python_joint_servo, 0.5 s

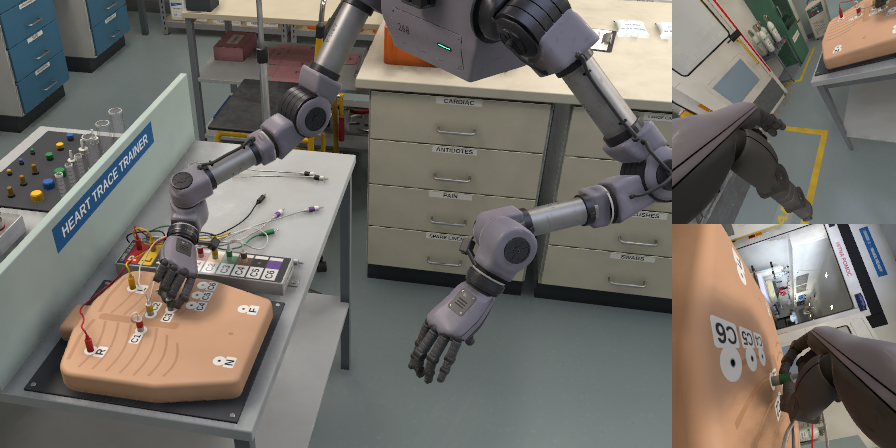R joints 28 -1 50 73 -49 -128, 643 -85 68, 67 22 -71, 10 92 37, 0, tips 9 39 107, 22 56 110, 5 45 63, -12 43 56, -28 40 51. L joints -34 37 124 15 -50 26, 330 384 141, 0 0 -100, -100 0 0, 96, tips 15 12 123, 26 -105 124, 5 -106 125, -16 -106 122, -40 -102 103. Torso joints 616. Base. Camera 1007 1069 1044, -46 -69 -56, -83 56 -1
right.servo_j([0.491, -0.020, 0.869, 1.267, -0.847, -2.229])
right.gripper.move(0.000)
right.move_thumb(0.009, 0.039, 0.107)
right.move_index(0.022, 0.056, 0.110)
right.move_middle(0.005, 0.045, 0.063)
right.move_ring(-0.012, 0.043, 0.056)
right.move_little(-0.028, 0.040, 0.051)
left.servo_j([-0.600, 0.650, 2.165, 0.255, -0.872, 0.458])
left.gripper.move(0.096)
left.move_thumb(0.015, 0.012, 0.123)
left.move_index(0.026, -0.105, 0.124)
left.move_middle(0.005, -0.106, 0.125)
left.move_ring(-0.016, -0.106, 0.122)
left.move_little(-0.040, -0.102, 0.103)
torso.move(0.616)
base.move(0.000, 0.000, 0.000)

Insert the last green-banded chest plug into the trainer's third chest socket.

right.servo_j([0.473, -0.011, 0.865, 1.276, -0.844, -2.245])
right.move_thumb(0.020, 0.062, 0.091)
right.move_index(0.020, 0.032, 0.090)
right.move_ring(-0.012, 0.043, 0.055)
left.servo_j([-0.607, 0.649, 2.171, 0.251, -0.873, 0.462])
torso.move(0.615)
